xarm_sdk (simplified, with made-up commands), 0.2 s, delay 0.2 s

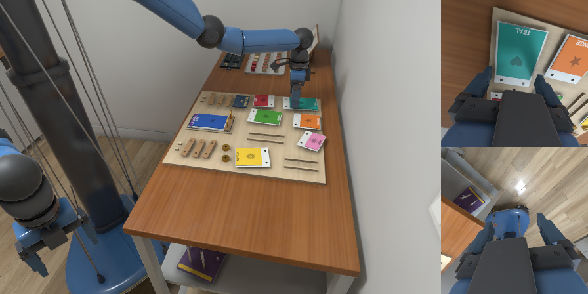R 474 -166 90, 0 0 -100, 0 -100 0, 94. L 370 723 47, 0 0 -100, 63 -78 0, 94. Base. Camera 940 -117 626, -60 48 -64, 66 75 -5
right.set_servo_cartesian([474.3, -165.6, 90.2, 180.0, 0.0, 0.0])
right.set_gripper_position(850)
left.set_servo_cartesian([369.5, 723.4, 46.6, -179.8, 0.0, 39.1])
left.set_gripper_position(850)
base.move(0.0, 0.0, 0.0)

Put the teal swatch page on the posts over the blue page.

right.set_servo_cartesian([474.3, -165.8, 90.1, 180.0, 0.0, 0.0])
left.set_servo_cartesian([368.3, 723.4, 30.8, -179.8, 0.0, 39.6])
left.set_gripper_position(814)
base.move(0.0, 0.1, 0.0)
